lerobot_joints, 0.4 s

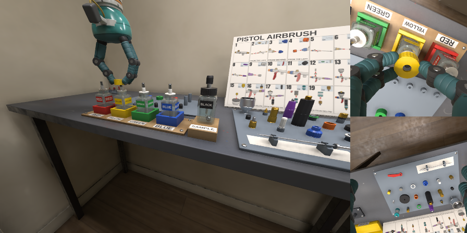R joints 147 71 -74 120 129 -98 -5, 352 -119 260, 0 0 -100, 0 100 0, 126, tips 0 -75 146, 12 74 147, -12 74 147. L joints 130 116 -92 131 -74 88 164, 360 368 109, -1 0 -100, -53 85 0, 23, tips 0 20 145, 12 -20 146, -12 -20 147. Torso joints 360. Base. Head 34 20. Camera 169 52 122, 77 53 -35, 56 -83 0
{"right_j1.pos": 146.8, "right_j2.pos": 70.6, "right_j3.pos": -74.1, "right_j4.pos": 119.9, "right_j5.pos": 128.8, "right_j6.pos": -97.7, "right_j7.pos": -4.6, "right_grip.pos": 100, "right_thumb_x.pos": 0.0, "right_thumb_y.pos": -74.9, "right_thumb_z.pos": 145.6, "right_index_x.pos": 11.5, "right_index_y.pos": 73.6, "right_index_z.pos": 146.7, "right_middle_x.pos": -11.5, "right_middle_y.pos": 73.6, "right_middle_z.pos": 146.7, "left_j1.pos": 129.5, "left_j2.pos": 115.5, "left_j3.pos": -92.4, "left_j4.pos": 131.2, "left_j5.pos": -73.5, "left_j6.pos": 88.4, "left_j7.pos": 164.0, "left_grip.pos": 18, "left_thumb_x.pos": 0.0, "left_thumb_y.pos": 20.2, "left_thumb_z.pos": 145.2, "left_index_x.pos": 11.5, "left_index_y.pos": -20.0, "left_index_z.pos": 146.1, "left_middle_x.pos": -11.5, "left_middle_y.pos": -20.2, "left_middle_z.pos": 146.7, "t1.pos": 360.3, "forward.pos": 0.0, "left.pos": 0.0, "turn_left.pos": 0.0, "pan.pos": 34.3, "tilt.pos": 20.2}

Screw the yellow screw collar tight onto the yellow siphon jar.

{"right_j1.pos": 146.8, "right_j2.pos": 70.6, "right_j3.pos": -74.1, "right_j4.pos": 119.9, "right_j5.pos": 128.8, "right_j6.pos": -97.7, "right_j7.pos": -4.6, "right_grip.pos": 100, "right_thumb_x.pos": 0.0, "right_thumb_y.pos": -74.9, "right_thumb_z.pos": 145.6, "right_index_x.pos": 11.5, "right_index_y.pos": 73.6, "right_index_z.pos": 146.8, "right_middle_x.pos": -11.5, "right_middle_y.pos": 73.6, "right_middle_z.pos": 146.8, "left_j1.pos": 127.9, "left_j2.pos": 115.5, "left_j3.pos": -93.3, "left_j4.pos": 131.9, "left_j5.pos": -75.0, "left_j6.pos": 86.2, "left_j7.pos": 164.2, "left_grip.pos": 6, "left_thumb_x.pos": 0.0, "left_thumb_y.pos": 5.9, "left_thumb_z.pos": 140.0, "left_index_x.pos": 11.5, "left_index_y.pos": -9.8, "left_index_z.pos": 142.9, "left_middle_x.pos": -11.5, "left_middle_y.pos": -7.0, "left_middle_z.pos": 142.5, "t1.pos": 360.3, "forward.pos": -0.2, "left.pos": -0.1, "turn_left.pos": 0.0, "pan.pos": 34.3, "tilt.pos": 20.2}
